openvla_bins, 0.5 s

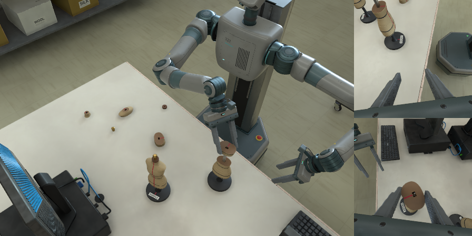R 206 122 1250, 24 93 28, -91 31 -27, 63. L 443 245 1351, -51 33 80, 44 -69 57, 67. Base. Camera 2048, 0 -64 -77

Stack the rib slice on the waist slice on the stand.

128 159 166 128 128 128 93 128 128 128 128 128 128 134 128 128 128
